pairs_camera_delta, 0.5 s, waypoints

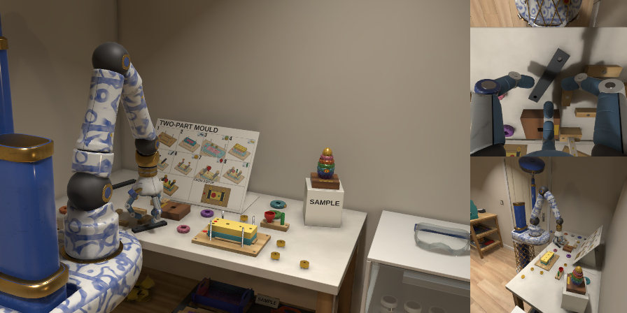R -278 199 1631, -3 96 28, -62 -24 75, 46, tips 0 -33 135, 26 15 132, -26 15 132. Base. Camera 708, 4 -96 -29

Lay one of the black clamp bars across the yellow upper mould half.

position x=+0 y=+3 z=+1 rotation rx=+0.2 ry=+0.1 rz=+0.2 grip=+2 thumb thumb_x=+0 thumb_y=+2 thumb_z=-2 index index_x=+1 index_y=+0 index_z=+0 middle middle_x=-1 middle_y=+1 middle_z=+0 | base forward=+0 left=+0 turn_left=+0.0
